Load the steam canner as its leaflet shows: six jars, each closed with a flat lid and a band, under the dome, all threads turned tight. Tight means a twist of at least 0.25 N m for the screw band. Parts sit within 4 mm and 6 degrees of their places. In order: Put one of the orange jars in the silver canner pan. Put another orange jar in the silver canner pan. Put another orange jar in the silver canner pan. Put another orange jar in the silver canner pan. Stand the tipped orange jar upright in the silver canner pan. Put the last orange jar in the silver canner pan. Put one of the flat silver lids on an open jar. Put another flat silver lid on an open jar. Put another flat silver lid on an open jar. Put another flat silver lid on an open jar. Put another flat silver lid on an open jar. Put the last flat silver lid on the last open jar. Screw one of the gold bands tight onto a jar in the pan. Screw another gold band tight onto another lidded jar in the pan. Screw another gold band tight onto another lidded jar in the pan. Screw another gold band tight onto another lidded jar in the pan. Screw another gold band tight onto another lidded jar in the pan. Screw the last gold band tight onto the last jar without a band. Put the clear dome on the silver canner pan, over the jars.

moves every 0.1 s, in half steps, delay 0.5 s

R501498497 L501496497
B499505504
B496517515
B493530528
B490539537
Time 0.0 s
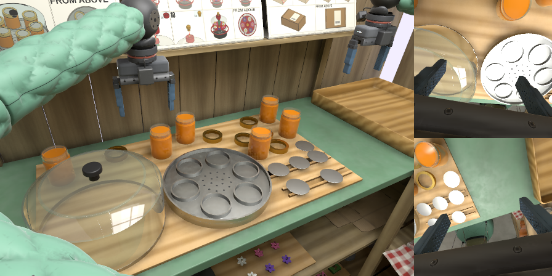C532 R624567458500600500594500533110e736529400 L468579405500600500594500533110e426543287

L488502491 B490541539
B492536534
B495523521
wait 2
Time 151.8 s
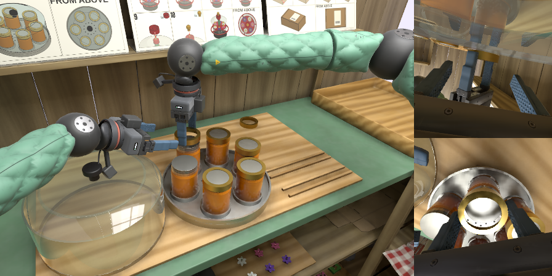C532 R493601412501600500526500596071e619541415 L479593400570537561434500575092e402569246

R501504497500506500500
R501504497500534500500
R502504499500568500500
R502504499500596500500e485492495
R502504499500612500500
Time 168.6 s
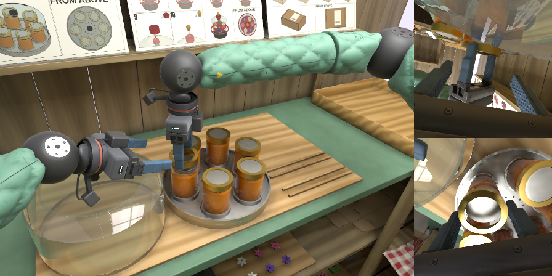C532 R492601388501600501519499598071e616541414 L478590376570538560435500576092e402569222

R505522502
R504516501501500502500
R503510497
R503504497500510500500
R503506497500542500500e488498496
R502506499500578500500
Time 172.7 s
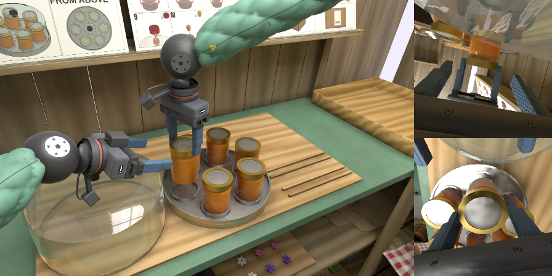C532 R492594389500600500426500567071e609484380 L478590376570538560435500576092e402569223

R504494499498380501500e494564543 L542508534
R502496499501378502500 L548506538502500499500
R501496497501376502500 L548500538
R502496495500378500500e489562534 L539496530
R503496497499378498500 L532496522
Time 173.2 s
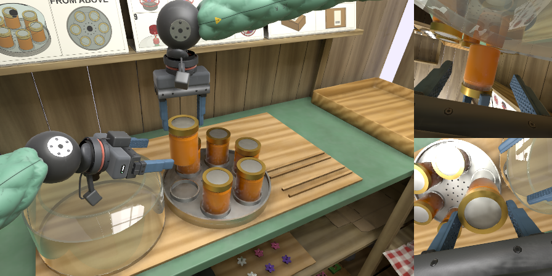C532 R492579389501600500409501458071e616496392 L480590378570537561435500576092e402569224

R503496497500380500500e486554526 L525496516
R503494497498390501500 L517496511500500500464
R503494497498420501500 L511496507
R503496497500462500500
hold
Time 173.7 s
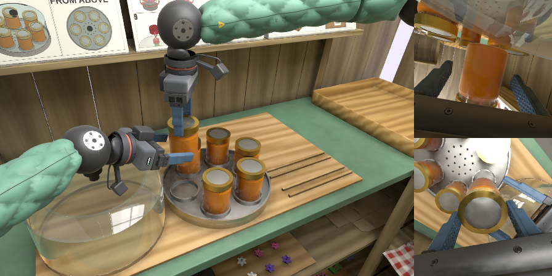C532 R492579389500600501494501400071e617510402 L490592387570537561435500576092e402567237

hold
R502494499500524500500
R503496501500560500500e488486490
R503496501500590500500
R502494499501606502500e488466479
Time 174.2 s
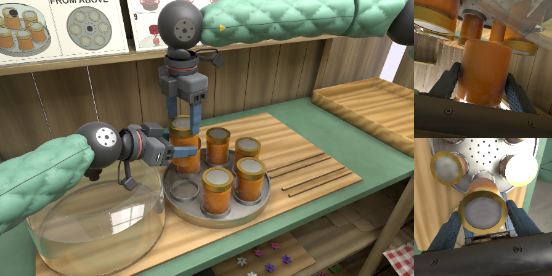C532 R492579389500600500567500426071e617519406 L493592390571537561435500576067e402566241

R502494499503612501500
R504494499502612499500e484462474
R504496501500612500500
R503496501501614502500e483460472
R504494501500614500500
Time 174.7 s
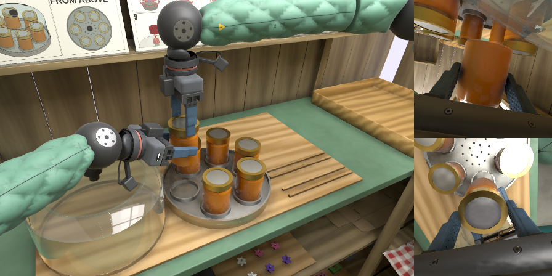C532 R492579389500600500537500407071e617515404 L493592390571537560435501576067e402566242

R504494499502616499500e478456463
R504494499502614499500
R504494499502612499500e475458460
R504494501500614500500
R504496501500612500500e470456453
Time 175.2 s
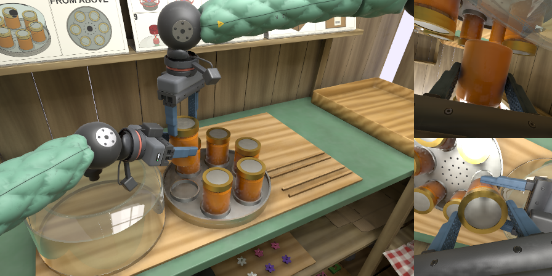C532 R492580389500600500442500419071e617503398 L493592390571537560435501576067e402566242

R504494501502610499500
R504494499502606499500
R504494499502590499500
R503496501500570500500 L503498501
R503496501501544502500
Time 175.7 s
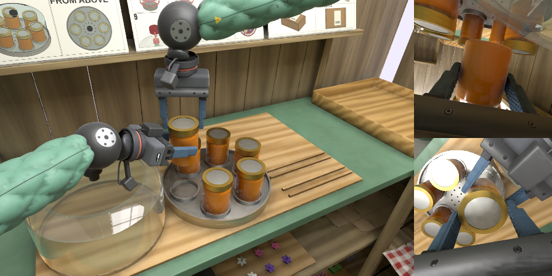C532 R492580389500600500400500508071e615490387 L493592389571536561435500576067e402566242

R504496499501526502500
R502496499500516500500 L504496499501496502500
R502496499500510500500
hold
hold
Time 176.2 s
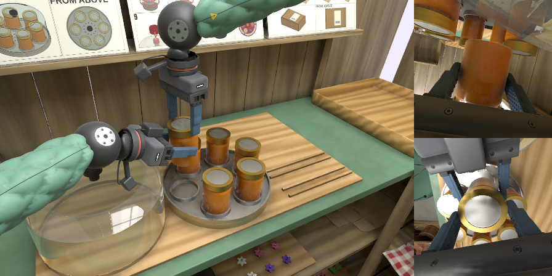C532 R492579388501600500433501574072e611478375 L493592389572537559436500577067e402567242

L504496501500496500525
hold
L502496499
hold
hold
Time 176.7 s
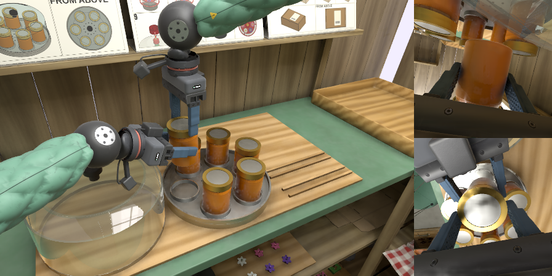C532 R492579388501600500445500584071e610477373 L493592389572537559436501577067e402566242

hold
L498496494
L477494477e499506473
R504504499499500503500e485516512 L454490457
R504542499498500505500 L441486443
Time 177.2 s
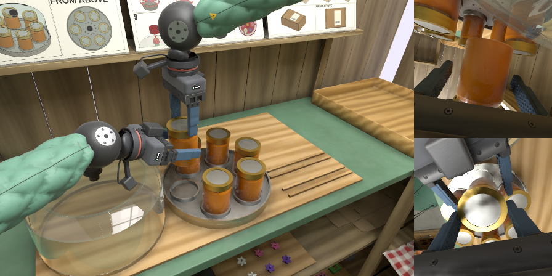C532 R492580389500600500447500585071e610477373 L493592389571537560435501576092e402566242

R506580500496500506500 L441486445
R507608502 L455496459
R505602502499500503500 L472496476
R503572501
R506540498 L501494496
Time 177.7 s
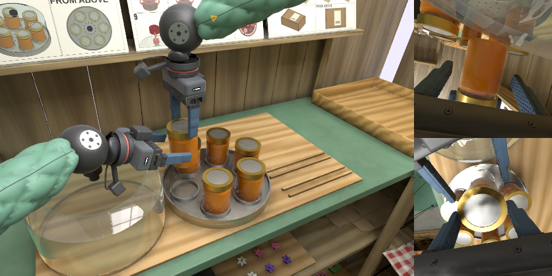C532 R492581389499600499447500585071e610478373 L486591384571537560435501576092e402566235

R505516496
R504510499500500500512
L504498499
hold
hold
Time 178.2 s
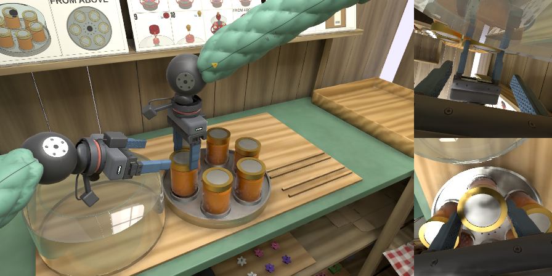C532 R493605389497600498447500585071e605485379 L478590376571537560435501576092e402569223

R504494499 L500496500499500503500
R506482500 L488496496490500514500
R517468505 L472496489478500527500
R545464513 L453492481461500544500e501460525
R577468525 L433492475447500560474
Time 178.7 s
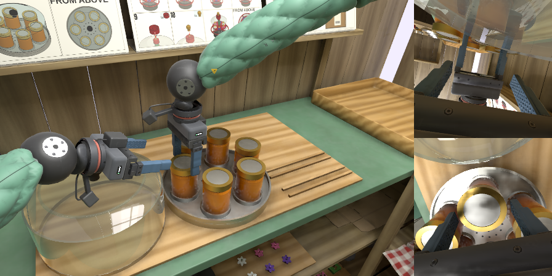C532 R493607389497600498447500585083e604486380 L478590376571537560435501576092e402569222

R602474535 L418488473438498570500
R615476541 L410484469436498575500
R619480539 L412482468440498569500e517416581
R620482537 L421480469445498560500e519424576
R620484537 L442482475460498547500
